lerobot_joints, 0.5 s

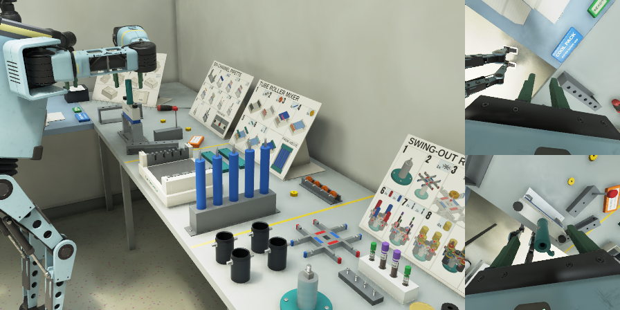R joints 109 24 -83 95 -90 97 -139, 486 -83 1039, 1 0 -100, 51 -86 0, 96. L joints 95 57 -74 119 86 -98 -29, 418 267 993, -1 1 -100, 100 1 -1, 30. Torso joints 466. Base. Camera -666 -1689 1508, 69 61 -38, 66 -75 0
{"right_j1.pos": 108.9, "right_j2.pos": 24.3, "right_j3.pos": -83.2, "right_j4.pos": 95.3, "right_j5.pos": -89.7, "right_j6.pos": 96.6, "right_j7.pos": -139.4, "right_grip.pos": 87, "left_j1.pos": 95.2, "left_j2.pos": 57.0, "left_j3.pos": -74.4, "left_j4.pos": 118.5, "left_j5.pos": 85.9, "left_j6.pos": -97.9, "left_j7.pos": -28.9, "left_grip.pos": 28, "t1.pos": 466.2, "forward.pos": 0.0, "left.pos": 0.0, "turn_left.pos": 0.0}

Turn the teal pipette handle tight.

{"right_j1.pos": 109.1, "right_j2.pos": 24.2, "right_j3.pos": -84.1, "right_j4.pos": 95.3, "right_j5.pos": -89.6, "right_j6.pos": 95.9, "right_j7.pos": -163.1, "right_grip.pos": 37, "left_j1.pos": 94.9, "left_j2.pos": 56.9, "left_j3.pos": -74.6, "left_j4.pos": 118.3, "left_j5.pos": 85.8, "left_j6.pos": -97.7, "left_j7.pos": -29.0, "left_grip.pos": 28, "t1.pos": 467.7, "forward.pos": 0.1, "left.pos": -0.2, "turn_left.pos": 0.0}
